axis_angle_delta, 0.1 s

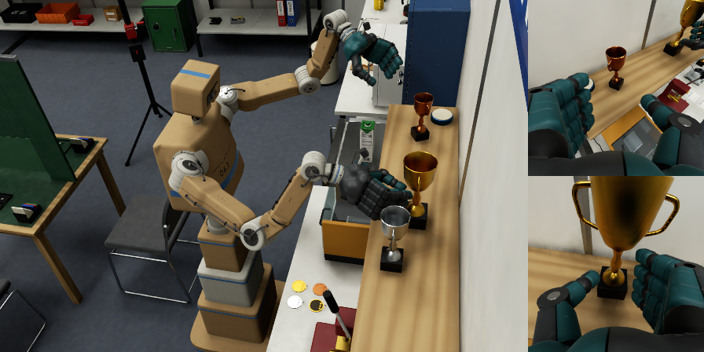R 795 -324 696, 94 2 -34, 6 -99 11, 60, tips 0 -43 180, 43 43 183, 14 43 183, -14 43 183, -43 43 183. L 692 212 783, 70 -51 -50, -59 -81 0, 88, tips 0 58 180, 43 -56 184, 14 -56 184, -14 -56 184, -43 -56 184. Camera 821 -1447 1794, -27 70 -66, 96 26 -12

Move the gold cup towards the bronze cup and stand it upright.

right position: 2.3 0.1 -0.1; rotation: -0.03 -0.88 -0.48 0.5; gripper: 5.4; thumb: 0.0 0.1 0.0; index: 0.0 -0.2 0.0; middle: 0.0 -0.2 0.0; ring: 0.0 -0.2 0.0; little: 0.0 -0.2 0.0
left position: 0.0 0.0 0.0; gripper: 8.9; thumb: 0.0 0.1 0.0; index: 0.0 -0.1 0.0; middle: 0.0 -0.1 0.0; ring: 0.0 -0.1 0.0; little: 0.0 -0.1 0.0
